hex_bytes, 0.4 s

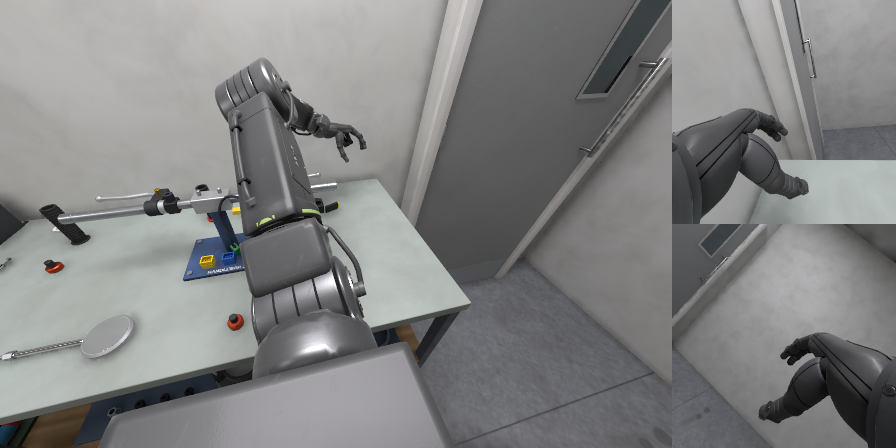R 494 311 -266, 56 77 30, 68 -64 36, 65, tips 13 0 105, 20 78 105, 5 78 105, -8 34 55, -18 33 50. L 58 286 688, 50 85 -17, -70 28 -66, 63, tips 13 -2 104, 20 -78 106, 5 -77 105, -8 -34 55, -18 -33 50. Base. Head 77 40. Camera 471, 0 65 76, 100 0 0

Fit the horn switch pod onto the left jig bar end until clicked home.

80080080080080080031280080080080080080080080080080080080080080080078D9148306C175A943364800800800800800800800800800800800800800800800800800800800800
